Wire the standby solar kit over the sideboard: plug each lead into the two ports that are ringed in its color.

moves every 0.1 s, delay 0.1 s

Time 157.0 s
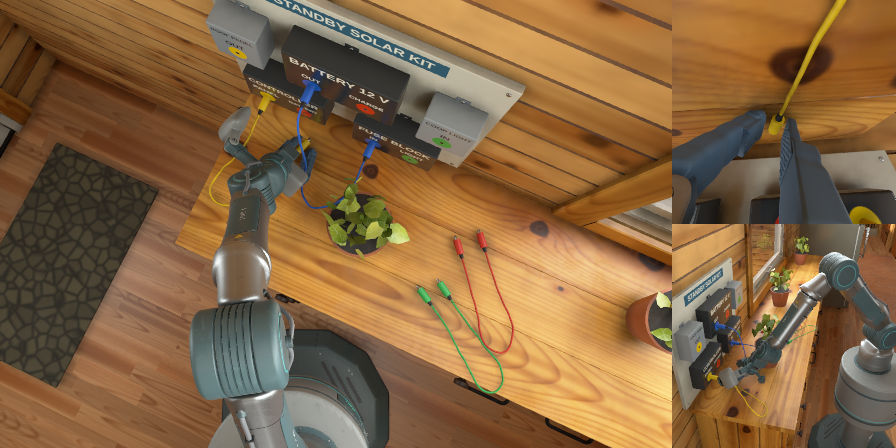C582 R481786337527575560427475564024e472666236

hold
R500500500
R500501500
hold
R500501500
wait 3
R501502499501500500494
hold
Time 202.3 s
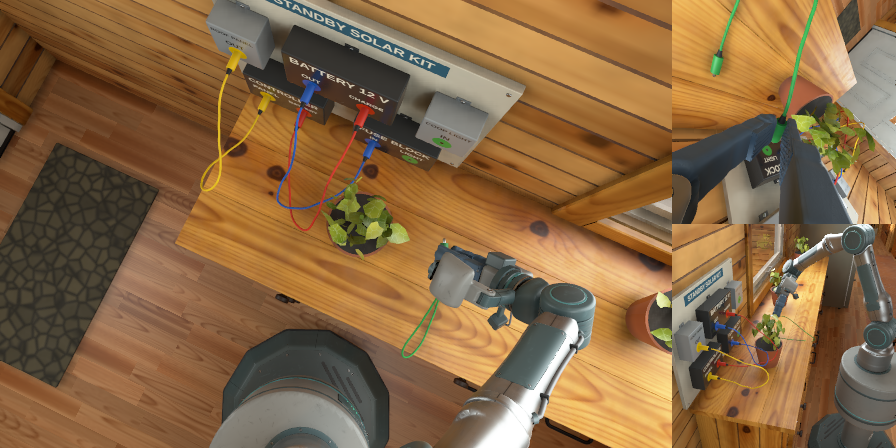C582 R548746274445570545420440497011e520650196

R498483536501517512500
R498485537500517511500
R496488539500516511500
R493492540501515510500
R490499534501510507500
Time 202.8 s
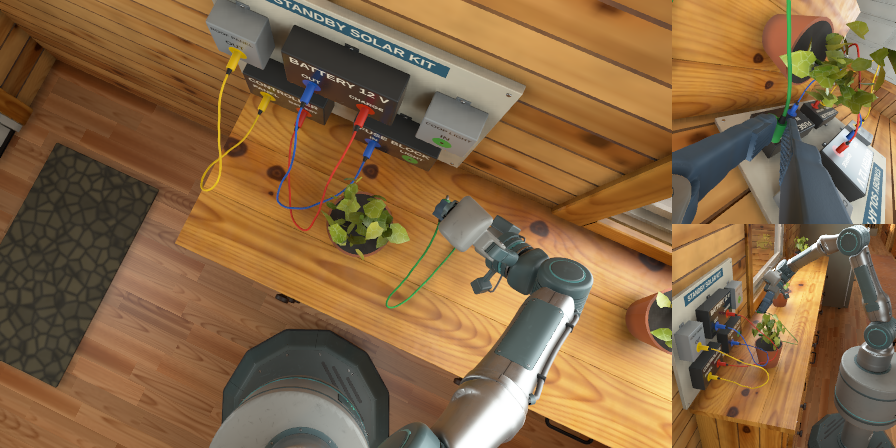C582 R547739294446559560437424518012e520652200

R488505526501506503500
R491505514
hold
R500499498500500500500
hold
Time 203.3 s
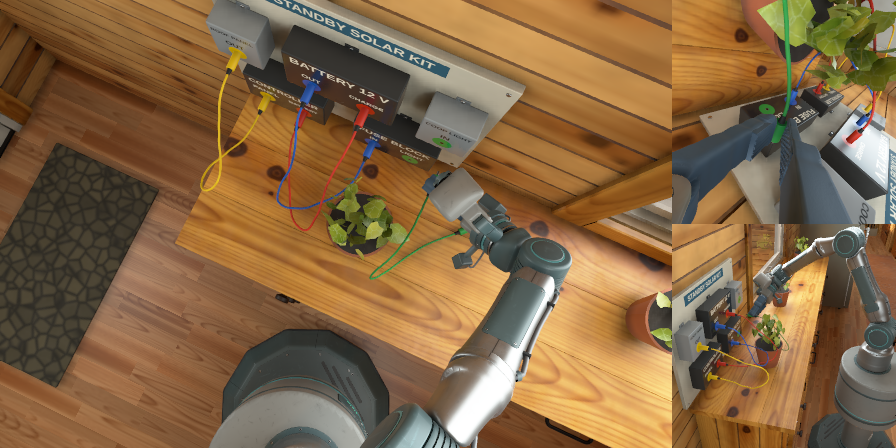C582 R543741303448556565442421522012e520654205

hold
hold
hold
hold
hold
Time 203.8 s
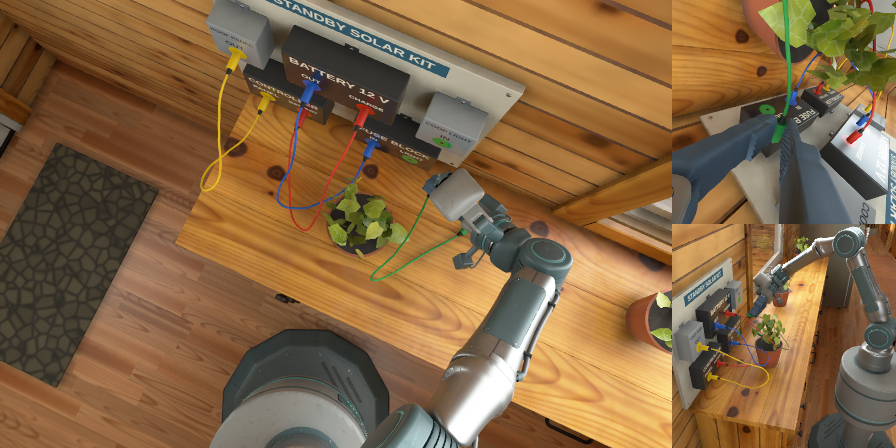C582 R543741303448556565442421522012e520654205

hold
hold
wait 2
R496504501
R493509504
R489515506499500501500
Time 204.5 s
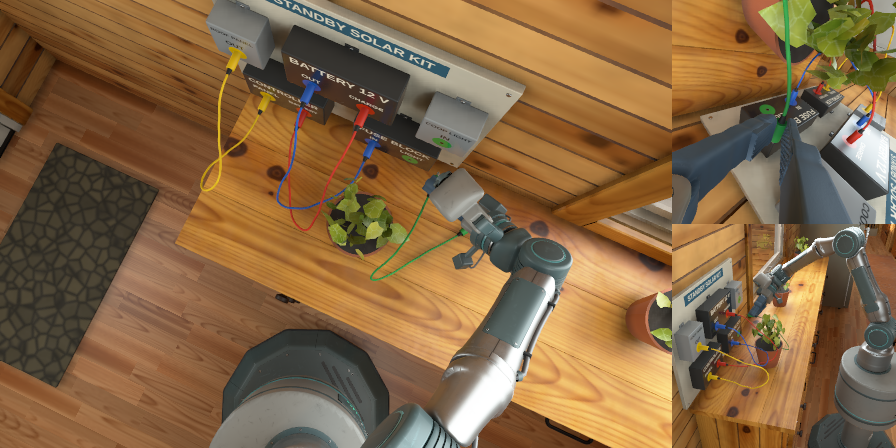C582 R543742303448556565442421522012e520654205

R488517507
R486518507499500501500
R486518508499500500500
R486518507499500500500
R487518507
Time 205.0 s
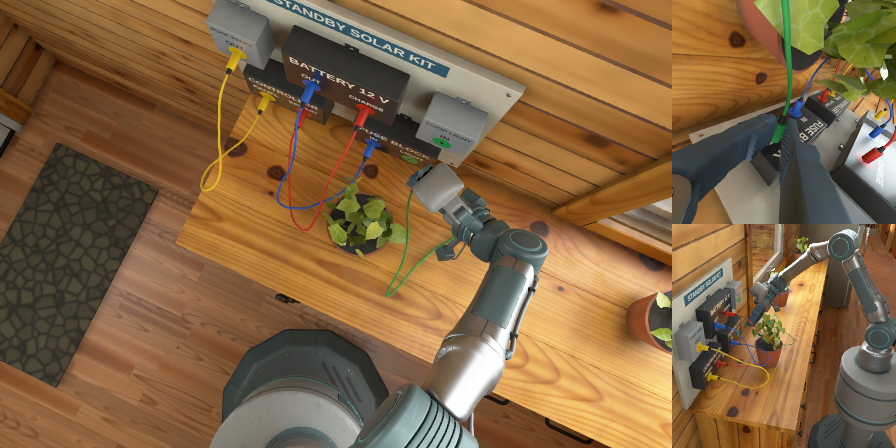C582 R537751308447557563443421523012e520657210

R489517507
R491513507500500500500
R494508506
R498504506
hold
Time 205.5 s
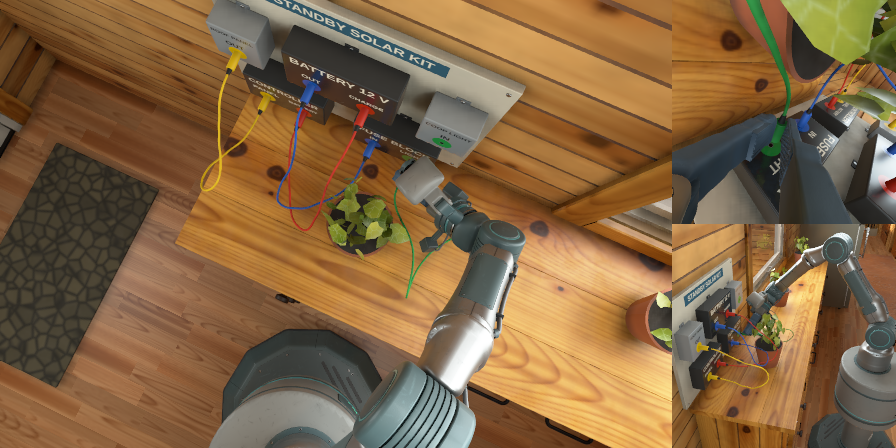C582 R532759312447557563443421524012e521660216

hold
hold
hold
hold
R500498500
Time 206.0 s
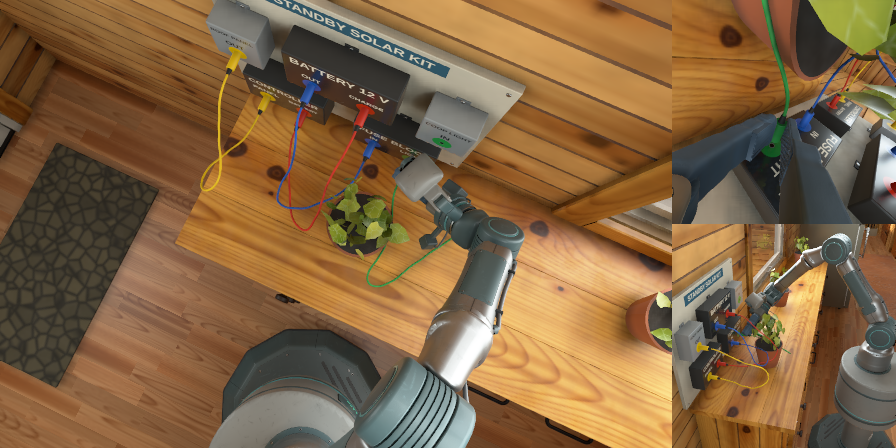C582 R532760313447557563443421524012e521661216

R501497501
R502497503
R502498504
R502499505
R503499506
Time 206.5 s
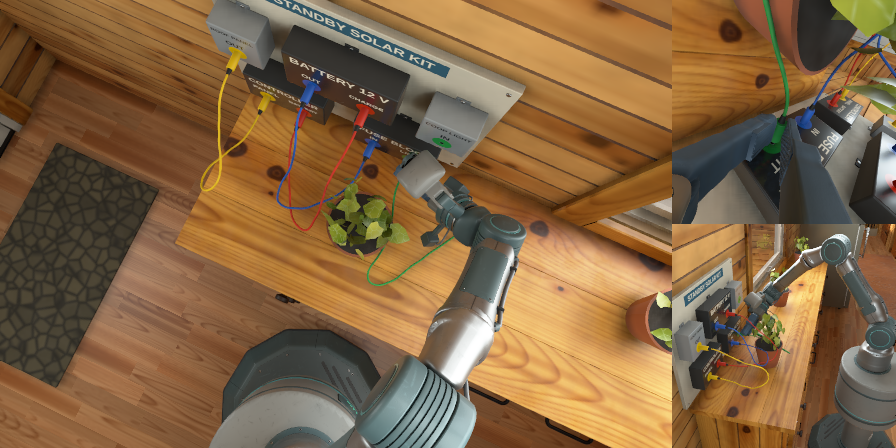C582 R532759314447557563443421524012e522661217

R504499508
R503498508
R503498509
R503499509
R502498507
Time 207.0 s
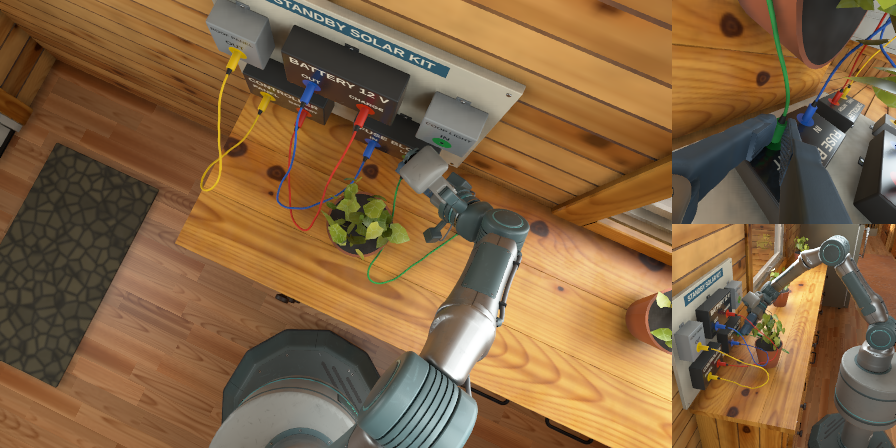C582 R533760316447557562444421524011e522663219

hold
hold
R503498507
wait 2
R502498507
R500498503
R499498499
R498498498
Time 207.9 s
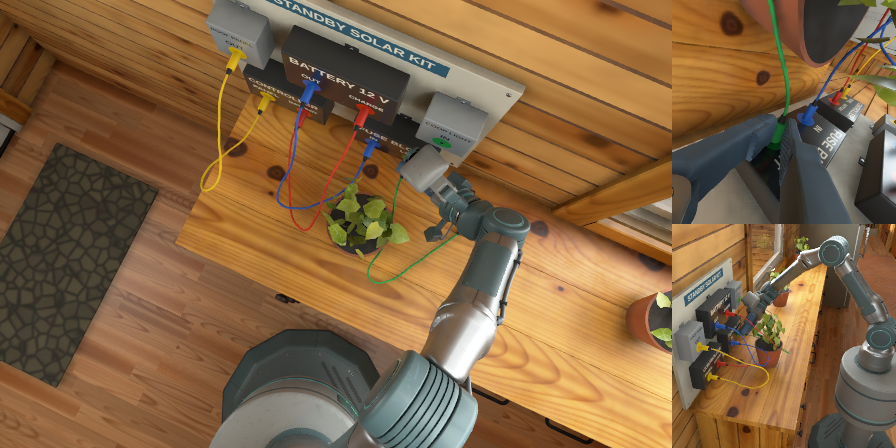C582 R533760316446557562444421524012e523663219

hold
hold
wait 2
R499498498500500500512
hold
hold
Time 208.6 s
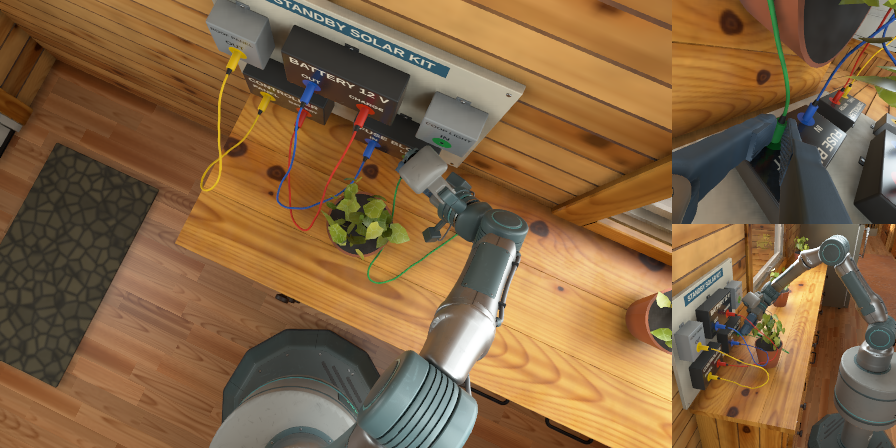C582 R533760316447557563443421524012e522662218

hold
hold
hold
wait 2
R505490492
R511481485
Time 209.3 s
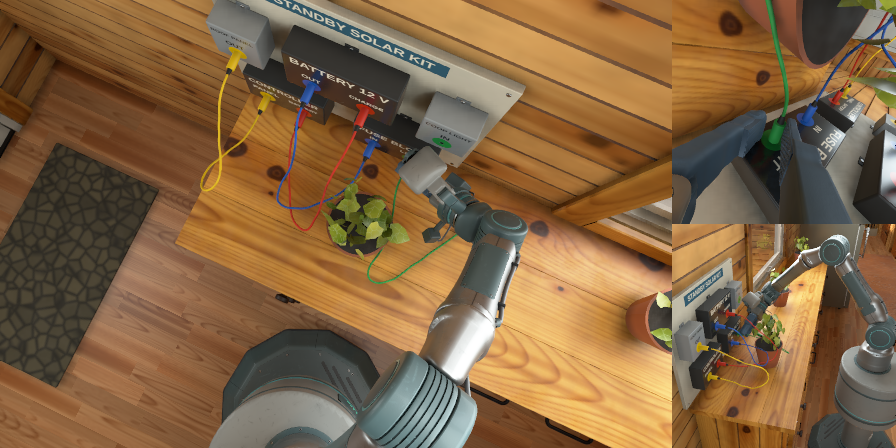C582 R533759316447557563443421524024e522662218

R519476477499501499500
R523480474496503497500
R523490476492506494500
R521500479489509492500
R519507482488511490500
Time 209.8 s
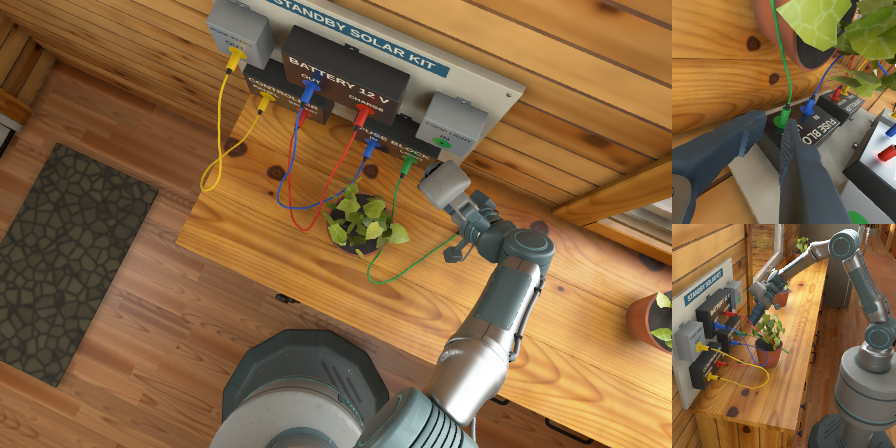C582 R543752305454565561441427533024e520656209

R518510483488511490500
R516511484488511489500
R516512485488511489500
R516512485490511488500
R516514485491511488500
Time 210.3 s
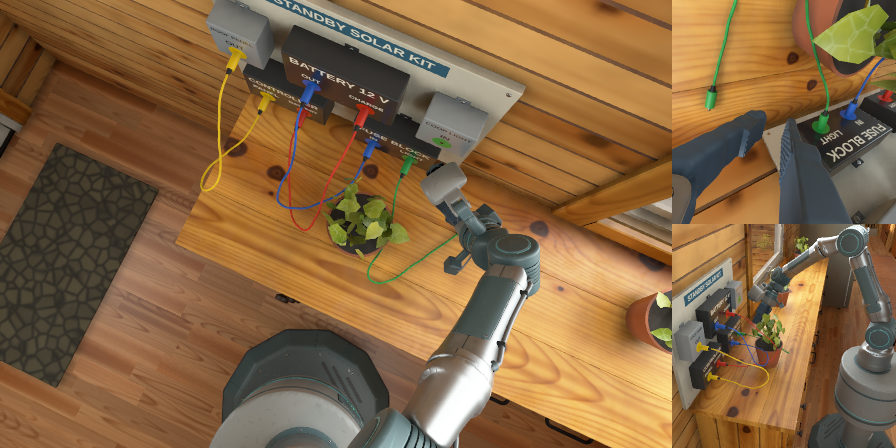C582 R553758297479583552439447559024e514651204

R517515484492512487500
R518516484493513487500
R520518484495513487500
R521520485496512488500
R517522489497509490500
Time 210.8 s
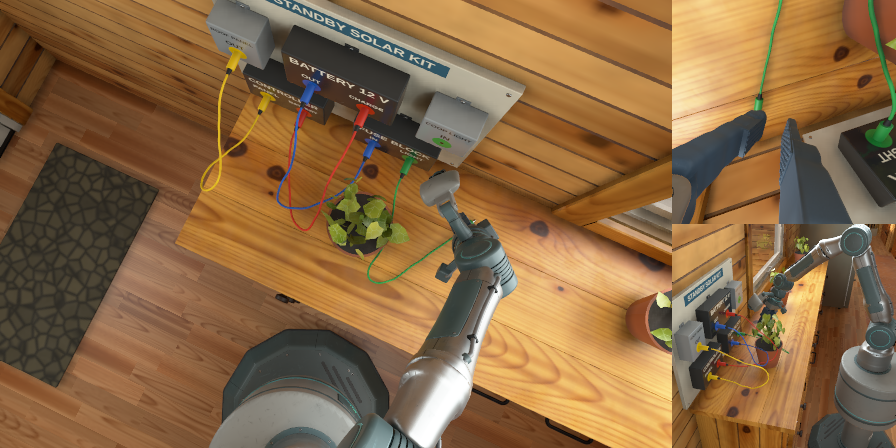C582 R562767289509590543445469577024e510650203

R512520494498506493500
R506513497
R502504498500502499500
hold
hold
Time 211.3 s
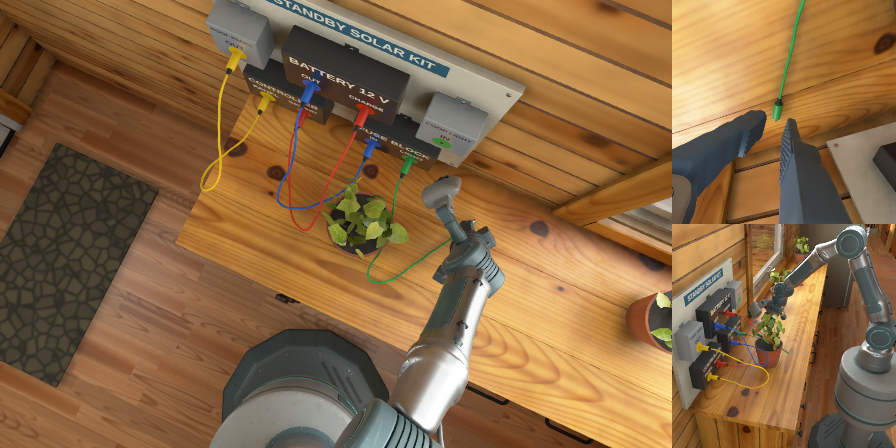C582 R567774287519590540449475582024e512651206

hold
R502506501500499500500
R503513504500498500500
R504519506500497500500
R504519506500496499500
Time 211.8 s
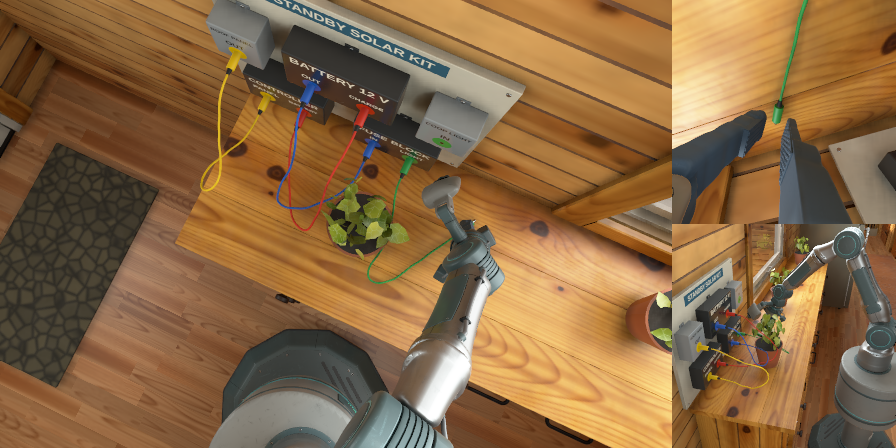C582 R568778289519590540448475582024e513653208

R503518505
R501516504
R500512503
R499509502
hold
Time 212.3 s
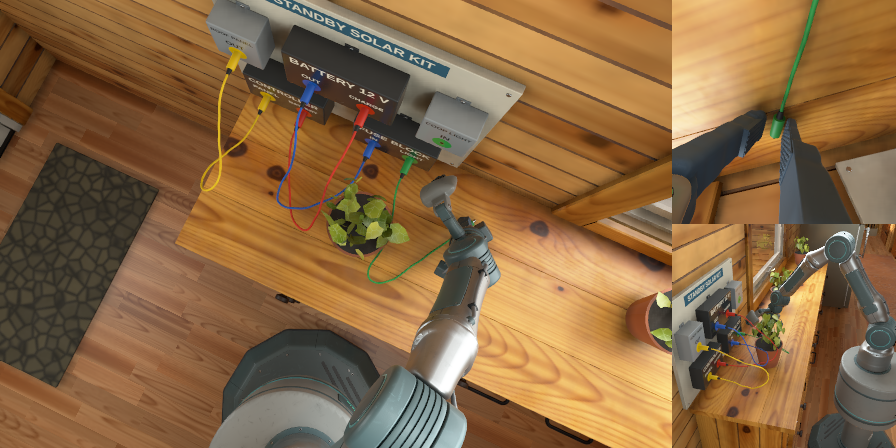C582 R569787291518590540445475580024e518658214

hold
hold
hold
hold
R500501499500500501495
hold
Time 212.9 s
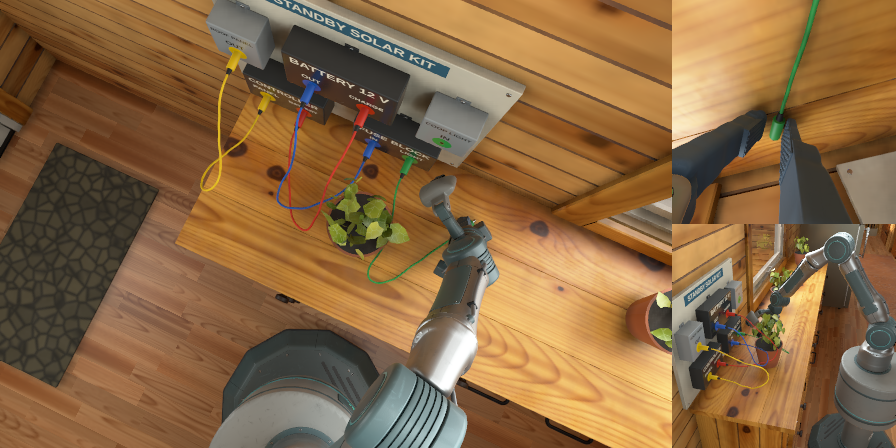C582 R569787291518590540445476580023e518658215

hold
R499501500
R499500500501500500500
hold
hold
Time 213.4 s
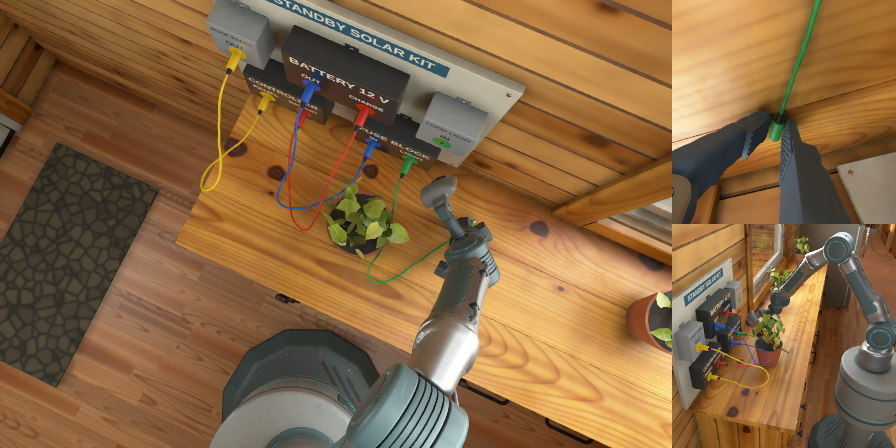C582 R569788291518590540445475580018e519659215

hold
R499500500500500500482
hold
hold
hold
hold
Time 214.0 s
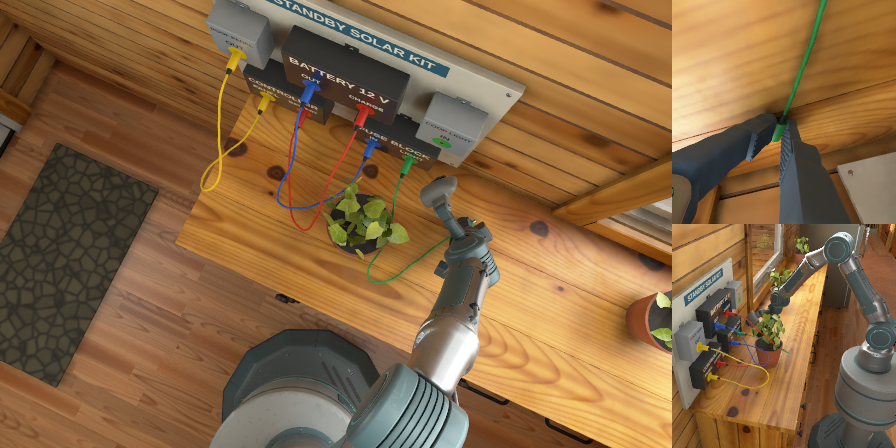C582 R569788291518590540445475580011e519659215

hold
R499490500
R499478499
R498462498501498499500
R497452496502495498500
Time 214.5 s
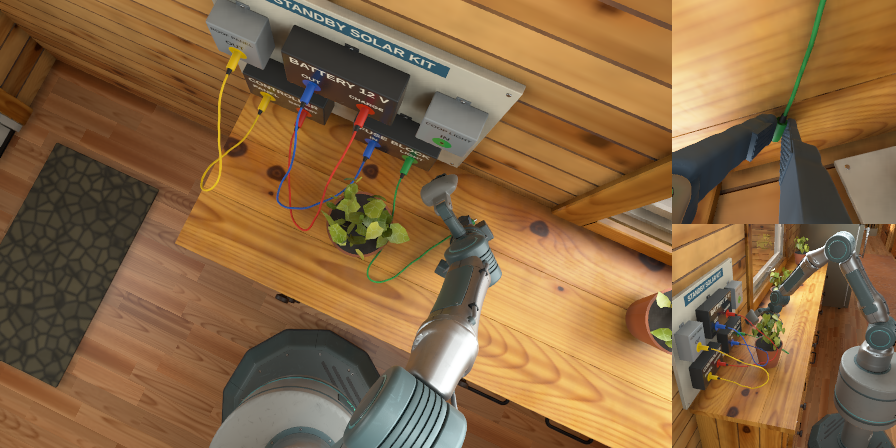C582 R569784292518590540445475580011e517657213

R494447495501493497500
R491446494500491497500
R486447496499489498500
R482448498497488498500
R476451501496486497500
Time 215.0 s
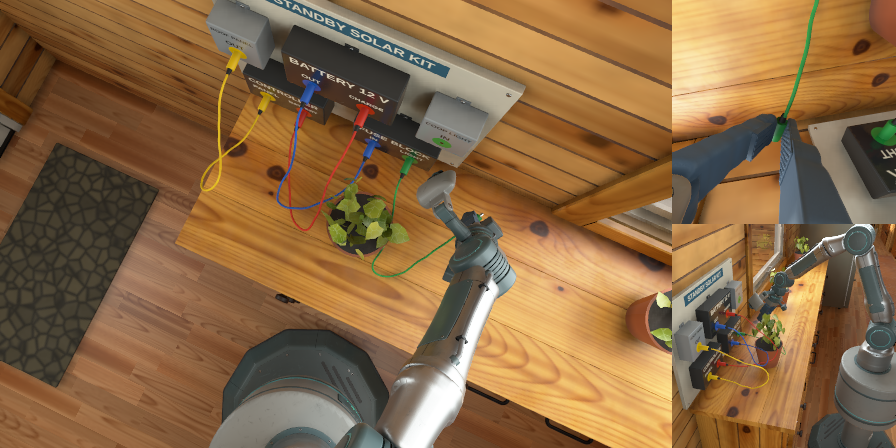C582 R565758290516589543434477571011e507647200

R470454504495485497500
R465458507495484497500
R464461509495484496500
R464463511496485496500
R465466512497487497500
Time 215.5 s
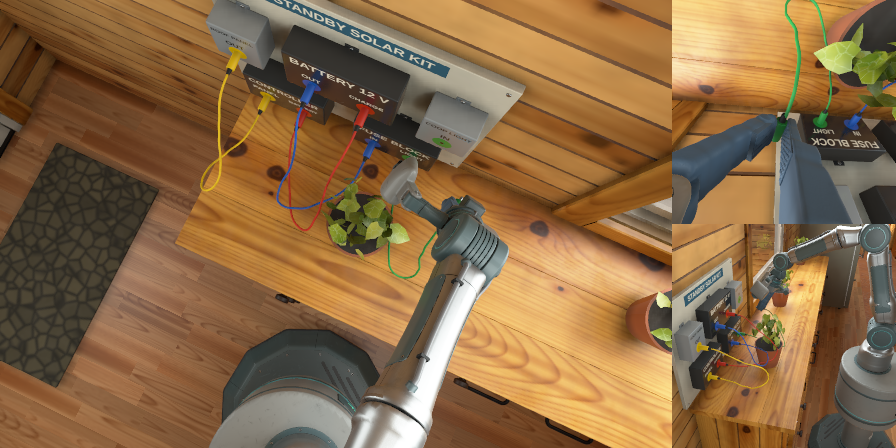C582 R550736292511591539416488553011e496643191

R471476513498489498500
R478486513499492498500
R488494509
hold
hold
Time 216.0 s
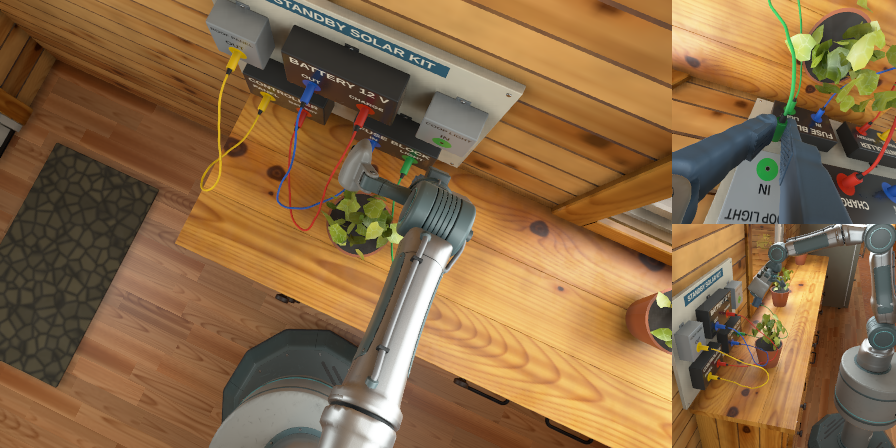C582 R537725299509592537408494539011e493642191

R500498498
hold
R499498499500499500500
hold
R500499498500500500500
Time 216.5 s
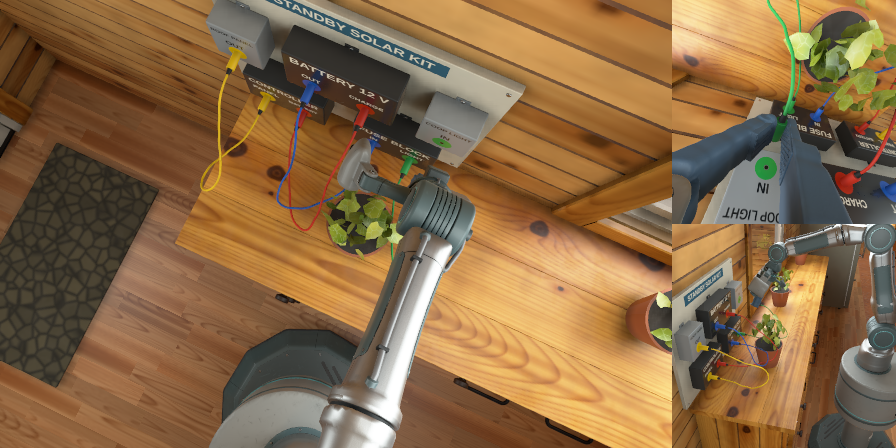C582 R536725299509592537408493538011e493642191

R500498499
R502495505
R503491512499500501500
R504490517498501502500
R505490519498501501500
R505493516
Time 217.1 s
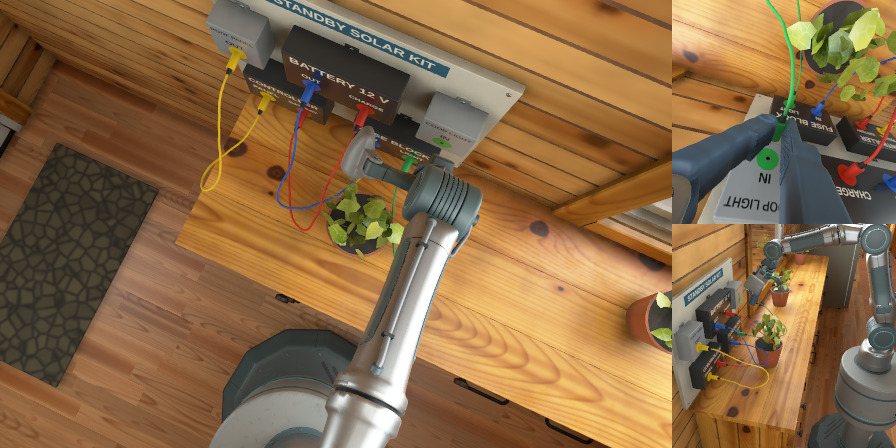C582 R538723304508593536408493539011e495644196

R504496511
R503498505
R501498501
hold
hold
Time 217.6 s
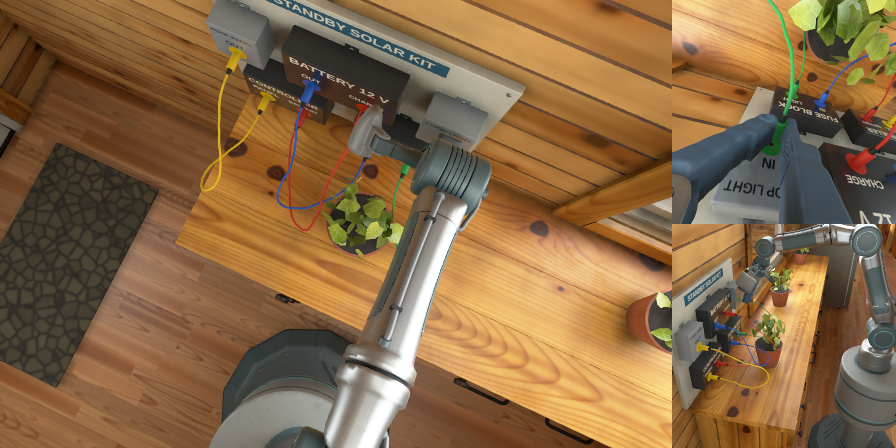C582 R540721309508593535408493539011e497646201

hold
R500498499
R501498500
R502498502
R502498504
R502498505
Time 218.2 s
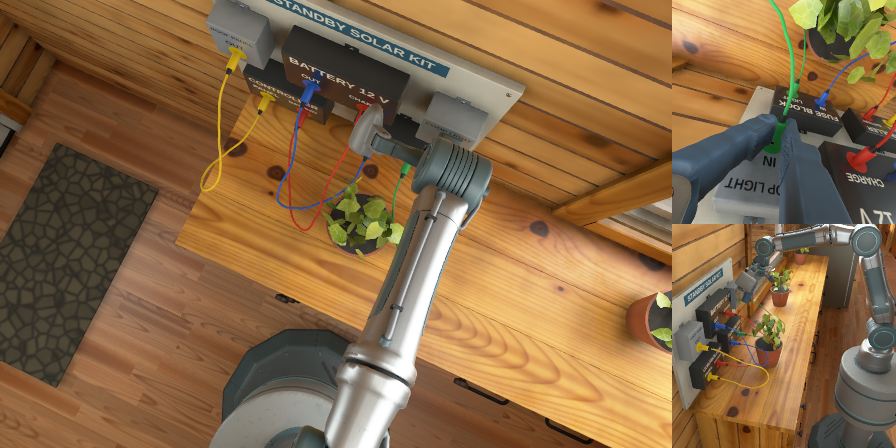C582 R540721310508593535408493539011e497646202

R502498505
R503498506
R503499507
R503499507
R502499506
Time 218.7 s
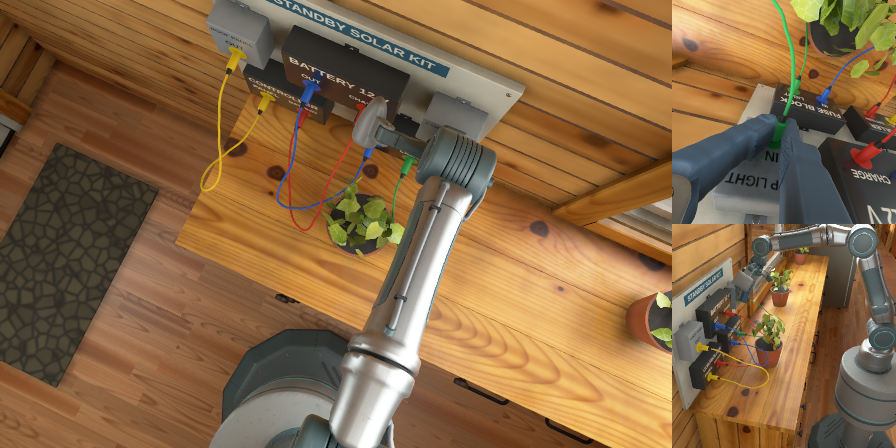C582 R542721312508594534408493540011e498647205

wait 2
R502499506
hold
R503498507
R502498506
R501499502
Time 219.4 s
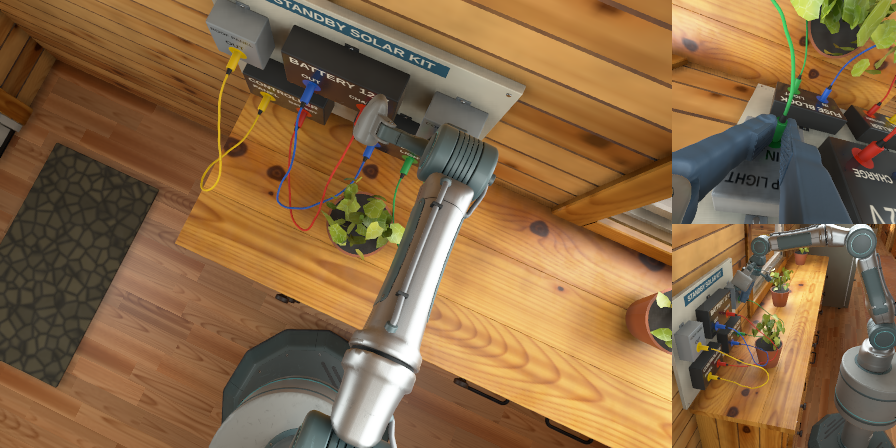C582 R542721313507594533409493540011e499648206

R499499498
R498499497
hold
hold
hold
hold
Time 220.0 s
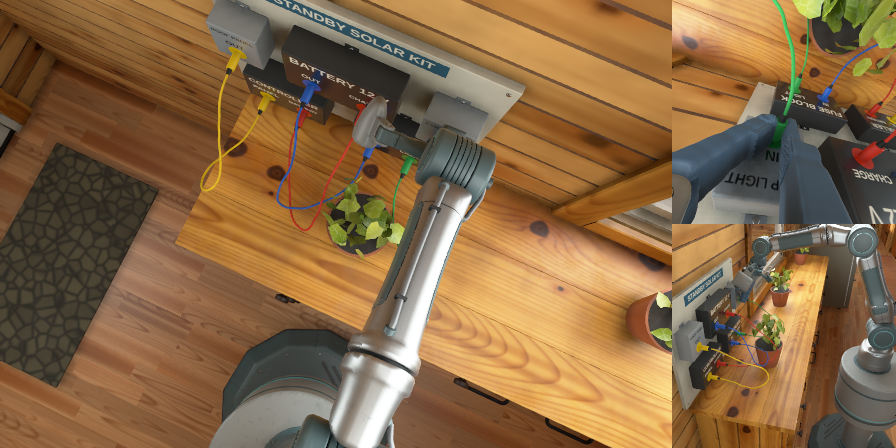C582 R542721313508593535408493539011e498647204

R499498497500500501513
hold
hold
hold
hold
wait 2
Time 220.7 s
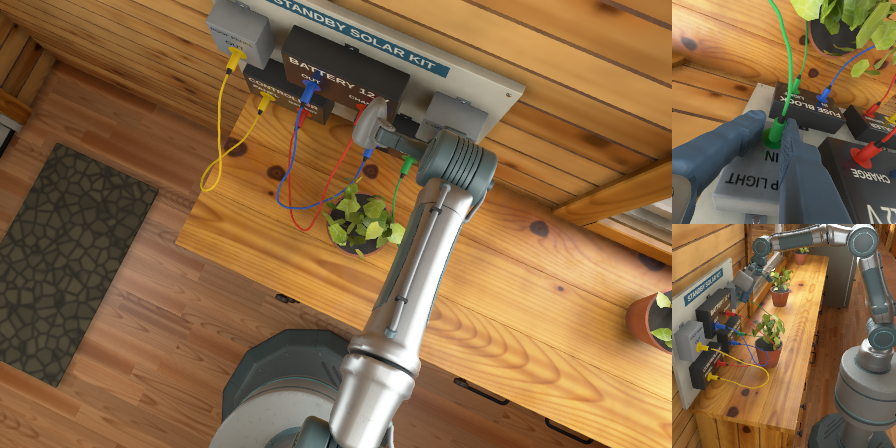C582 R541721312507593535408492539024e498647204

hold
R494494491500500500540
R489489482500500500540
R485482470500500500540
R484480463500500500536
R483477459
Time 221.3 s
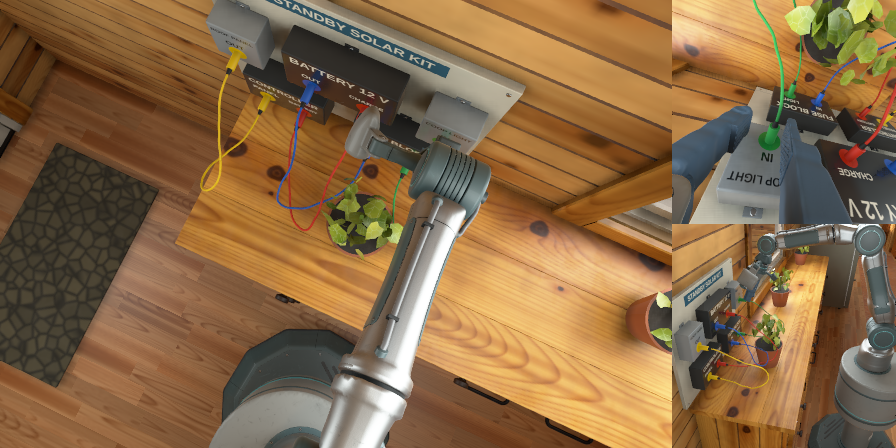C582 R538718306507593535408492539053e495644197

R482476458
R481475459
R481475459
R483477462
R485479466499499500500
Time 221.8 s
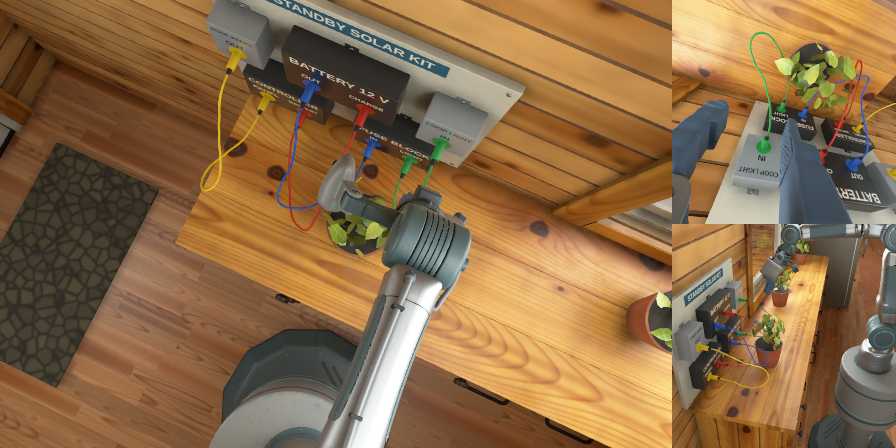C582 R528706285508593536408492540066e486639176

R488484474
R492488482
R496494491
hold
R499499499
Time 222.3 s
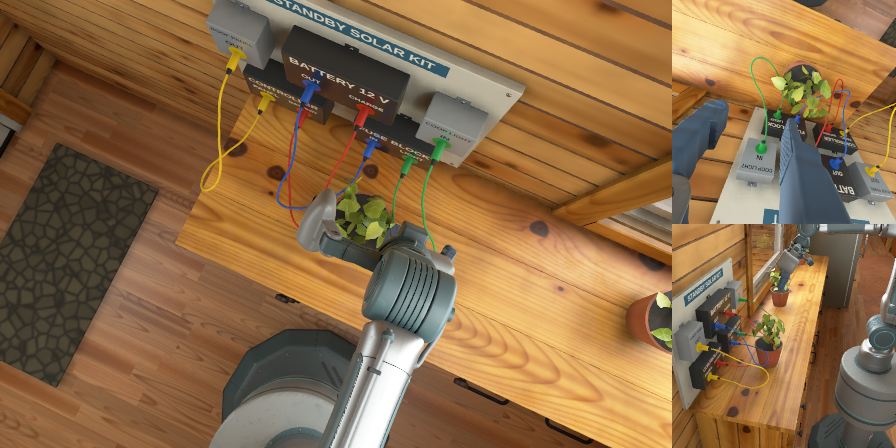C582 R523699274507593535408493539066e481639165

hold
hold
hold
hold
hold
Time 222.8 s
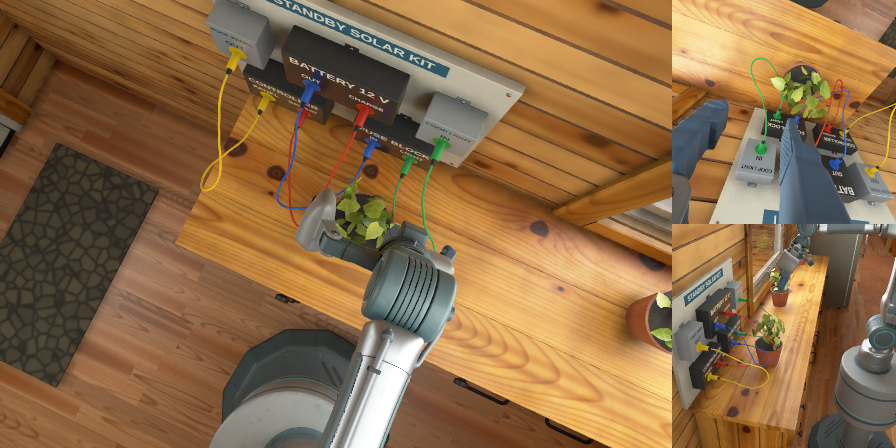C582 R523699274507593535408493539066e481639165

hold
hold
hold
hold
hold
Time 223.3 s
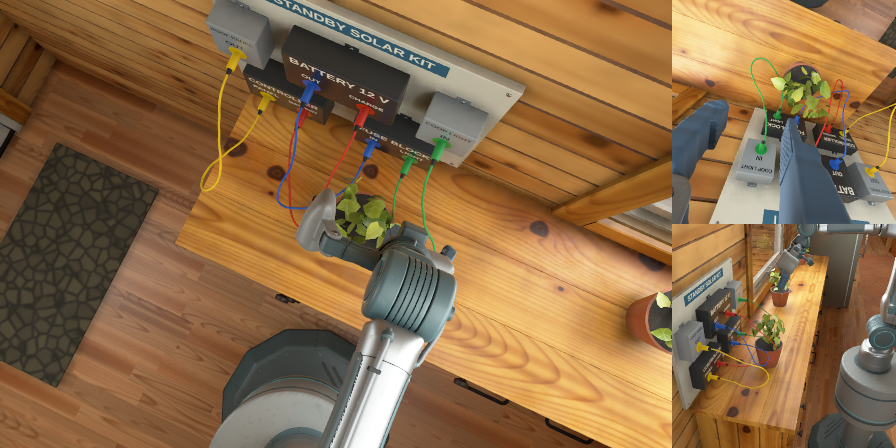C582 R523699274507593535408493539066e481639165

done
